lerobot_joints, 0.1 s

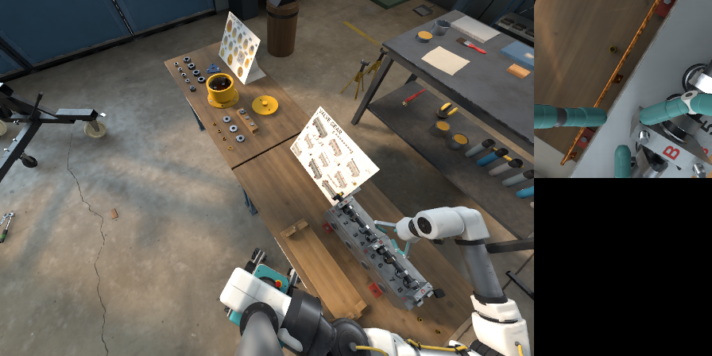R joints 81 75 -63 113 -94 101 66, 457 -345 169, 11 -4 -99, -86 49 -11, 34, tips 0 -23 167, 21 12 167, -21 12 168. Torso joints 304. Base. Camera 95 19 1008, 39 21 -90, 46 -89 -1
{"j1.pos": 81.1, "j2.pos": 74.5, "j3.pos": -62.9, "j4.pos": 113.0, "j5.pos": -93.8, "j6.pos": 101.5, "j7.pos": 66.4, "grip.pos": 20, "thumb_x.pos": 0.0, "thumb_y.pos": -22.9, "thumb_z.pos": 167.2, "index_x.pos": 20.5, "index_y.pos": 11.8, "index_z.pos": 167.3, "middle_x.pos": -20.9, "middle_y.pos": 11.9, "middle_z.pos": 167.6, "t1.pos": 303.6, "forward.pos": 0.0, "left.pos": 0.0, "turn_left.pos": 0.0}

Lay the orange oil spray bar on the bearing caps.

{"j1.pos": 81.1, "j2.pos": 74.6, "j3.pos": -62.9, "j4.pos": 113.4, "j5.pos": -93.7, "j6.pos": 101.4, "j7.pos": 66.6, "grip.pos": 20, "thumb_x.pos": 0.0, "thumb_y.pos": -22.9, "thumb_z.pos": 167.1, "index_x.pos": 21.1, "index_y.pos": 11.9, "index_z.pos": 167.4, "middle_x.pos": -21.4, "middle_y.pos": 12.0, "middle_z.pos": 167.6, "t1.pos": 303.6, "forward.pos": 0.1, "left.pos": -0.1, "turn_left.pos": 0.0}
